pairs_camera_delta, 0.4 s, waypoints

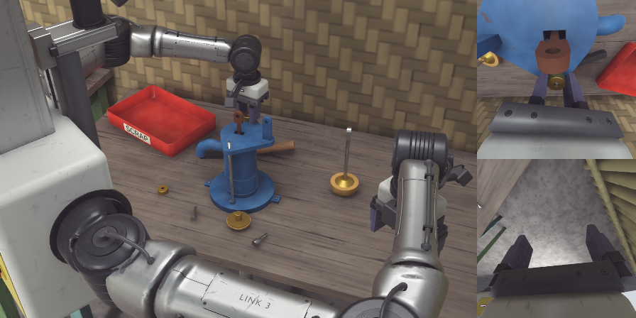R 272 131 993, 4 79 62, 60 47 -64, 94. L 25 -116 1554, 4 79 61, -82 -32 47, 29. Base. Camera 1083, -4 -79 -62

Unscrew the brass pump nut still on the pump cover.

R: position x=+0 y=+0 z=+0 | L: rotation rx=-2.2 ry=-42.9 rz=-33.7 grip=-10 | base forward=+0 left=+0 turn_left=+0.0
